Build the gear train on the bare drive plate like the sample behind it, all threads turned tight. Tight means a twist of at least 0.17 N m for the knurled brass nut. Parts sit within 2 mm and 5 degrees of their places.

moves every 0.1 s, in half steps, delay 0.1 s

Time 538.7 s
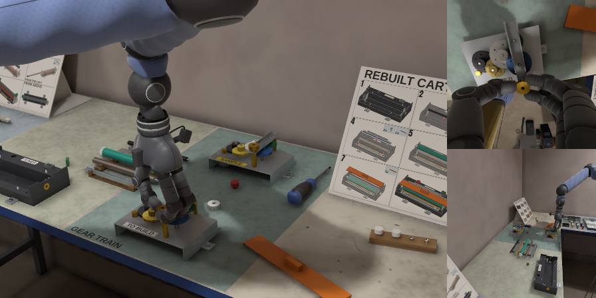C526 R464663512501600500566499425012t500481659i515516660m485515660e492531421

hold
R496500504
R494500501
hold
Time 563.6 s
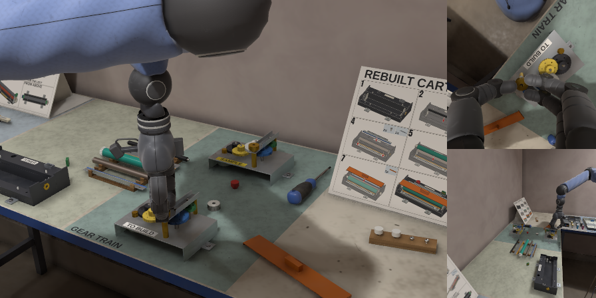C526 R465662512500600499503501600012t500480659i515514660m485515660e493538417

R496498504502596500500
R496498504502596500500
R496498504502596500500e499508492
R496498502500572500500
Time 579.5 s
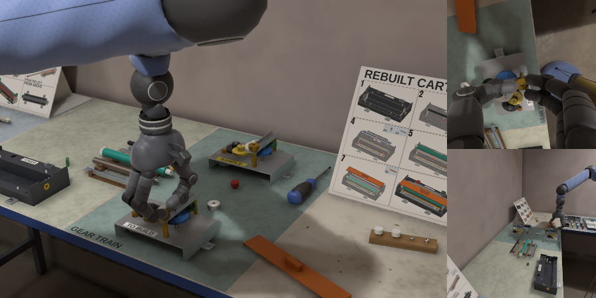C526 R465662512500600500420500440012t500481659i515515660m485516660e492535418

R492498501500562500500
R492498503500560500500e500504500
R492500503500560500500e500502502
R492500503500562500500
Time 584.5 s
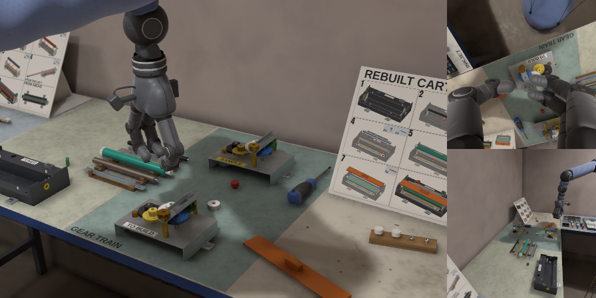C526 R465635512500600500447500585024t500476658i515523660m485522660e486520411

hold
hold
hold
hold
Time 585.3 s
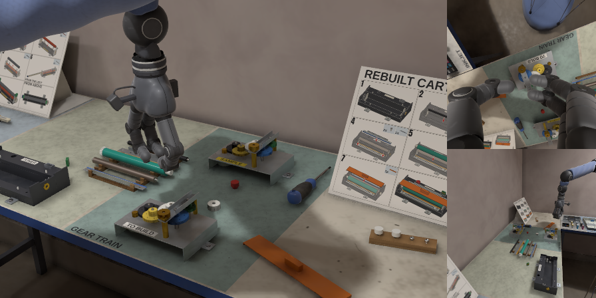C526 R465635512500600500447500585024t500476658i515523660m485522660e486520411

done
